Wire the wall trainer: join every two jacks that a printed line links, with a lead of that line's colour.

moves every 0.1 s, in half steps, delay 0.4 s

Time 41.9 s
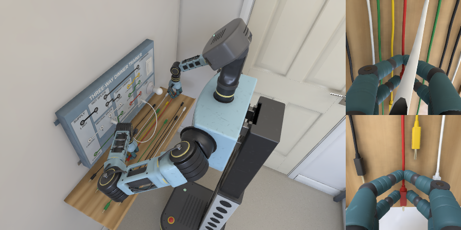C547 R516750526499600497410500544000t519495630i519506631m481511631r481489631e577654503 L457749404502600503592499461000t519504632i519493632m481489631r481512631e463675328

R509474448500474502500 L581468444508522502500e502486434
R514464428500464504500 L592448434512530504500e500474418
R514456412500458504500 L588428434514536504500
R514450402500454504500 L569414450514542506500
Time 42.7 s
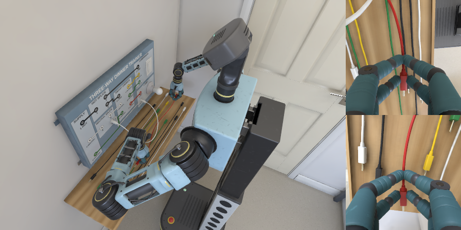C547 R518742511496600497402497519000t519495630i519506631m481511631r481489631e586648503 L475738392499599512581508442000t519504632i519493632m481489631r481512631e463670311

R484450416498454504500 L518440560518548506500
R476450421498454504500 L520452575518546506500
R468450427498456504500 L520460583518546506500
R460452435498456504500 L518468588518546506500e482496570
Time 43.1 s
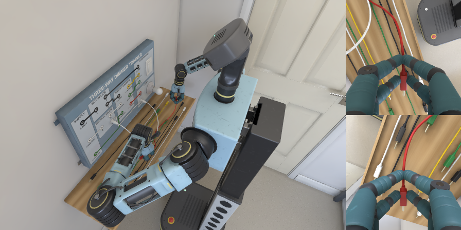C547 R518733495495600496400494492000t519495630i519506631m481511631r481489631e590645503 L480724394499598521563517424000t519504632i519493632m481489631r481512631e462665308

R453454443498456504500 L514474590518546506500e484492570
R449456451500456504500 L506478590518546508500e488492568
R445454457500456506500 L500478590518546508500
R441456462500456506500e442504507 L488478588518546508500
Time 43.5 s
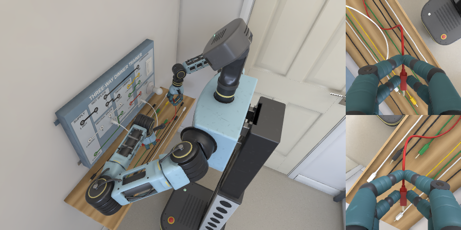C547 R514726484494600494405492470000t519495630i519506631m481511631r481489631e588645503 L483717405502596529542525413000t519504632i519494632m481489631r481512631e460665315

R439458468498456504500 L480478584518546506500
R435458476498456504500 L468478581520546507500
R432460482500456504500 L460478577520546507500
R430460486500458506500 L452476575520546509500
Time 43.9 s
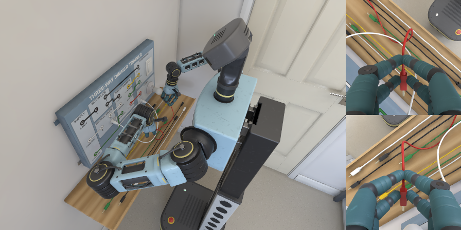C547 R504718476493599492418490444000t519495630i519506631m481511631r481489631e579647504 L483713423508593537514536408000t519504632i519494632m481489631r481512631e457663329

R430462490500458506500 L448476573518544508500
R434466494500460506500 L450480567518540508500
R442472499500464504500 L456484561516536506500
R456478501500472504500 L467490547512528504500
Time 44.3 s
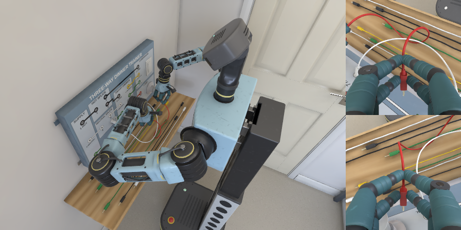C547 R493711473493599489435488425000t519495630i519506631m481511631r481489631e568648505 L477710437515589543487545412000t519504632i519494632m481489631r481512631e457662337

R470486499500482504500 L479494531508520504500
L490496516
R496496498 L498498504504504502500
hold
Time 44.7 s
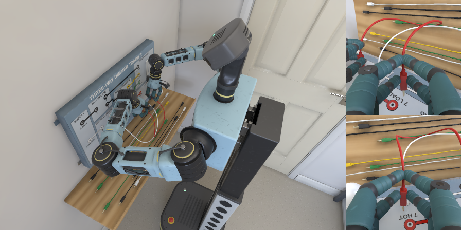C547 R483707472494599488451486414000t519495630i519506631m481511631r481489631e561648504 L471707447521586546469551420000t519504632i519494632m481489631r481512631e457661344

hold
hold
hold
hold
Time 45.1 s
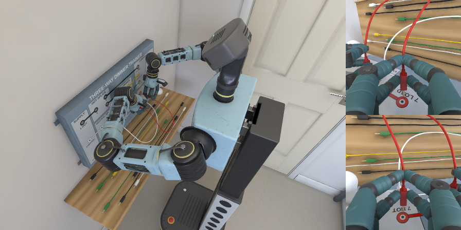C547 R481706473493599487456485411000t519495630i519506631m481511631r481489631e557648503 L469706450523585547463553424000t519504632i519494632m481489631r481512631e458661347

hold
hold
hold
hold
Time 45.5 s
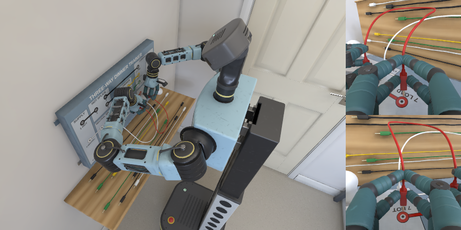C547 R480706473493599487456485411000t519495630i519506631m481511631r481489631e558648503 L469707450523585547463553424000t519504632i519494632m481489631r481512631e458661347

hold
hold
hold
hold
